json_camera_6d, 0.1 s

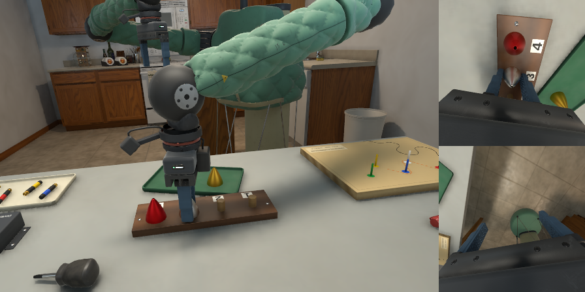R -210 -276 895, 5 94 35, -71 -21 67, 110. L -56 113 495, 5 94 34, 1 -34 94, 37. Camera 1102, -5 -94 -35
{"right": {"position": [-0.210, -0.276, 0.895], "rotation": [-0.704, 0.278, -0.654, -0.709, -0.215, 0.672], "gripper": 0.110}, "left": {"position": [-0.056, 0.113, 0.495], "rotation": [-0.999, 0.044, 0.022, 0.005, -0.342, 0.940], "gripper": 0.037}}

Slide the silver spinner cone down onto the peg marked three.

{"right": {"position": [-0.211, -0.276, 0.895], "rotation": [-0.704, 0.277, -0.654, -0.709, -0.214, 0.672], "gripper": 0.110}, "left": {"position": [-0.056, 0.114, 0.495], "rotation": [-0.999, 0.044, 0.022, 0.005, -0.344, 0.939], "gripper": 0.045}}
